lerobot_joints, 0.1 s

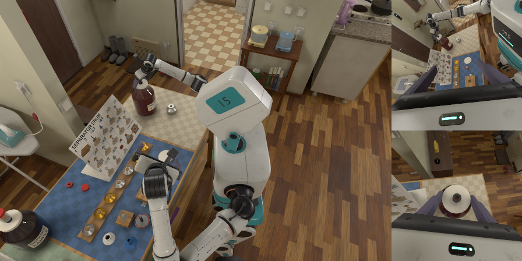R joints 74 58 -41 63 -132 89 28, 599 -620 252, 42 -31 -85, -60 -80 1, 88. L joints 96 46 -34 106 -58 93 -32, 355 98 516, 15 -78 -61, -89 17 -43, 128. Torso joints 398. Camera 197 592 1269, 3 -63 -77, -100 -4 0
{"right_j1.pos": 73.8, "right_j2.pos": 58.2, "right_j3.pos": -40.8, "right_j4.pos": 63.0, "right_j5.pos": -131.9, "right_j6.pos": 89.0, "right_j7.pos": 27.8, "right_grip.pos": 68, "left_j1.pos": 96.2, "left_j2.pos": 46.0, "left_j3.pos": -33.6, "left_j4.pos": 105.8, "left_j5.pos": -57.6, "left_j6.pos": 92.6, "left_j7.pos": -32.4, "left_grip.pos": 100, "t1.pos": 398.0}

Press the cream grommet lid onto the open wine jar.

{"right_j1.pos": 73.3, "right_j2.pos": 58.3, "right_j3.pos": -40.7, "right_j4.pos": 63.2, "right_j5.pos": -131.7, "right_j6.pos": 88.6, "right_j7.pos": 28.0, "right_grip.pos": 58, "left_j1.pos": 96.2, "left_j2.pos": 46.0, "left_j3.pos": -33.6, "left_j4.pos": 105.8, "left_j5.pos": -57.6, "left_j6.pos": 92.6, "left_j7.pos": -32.4, "left_grip.pos": 100, "t1.pos": 398.0}
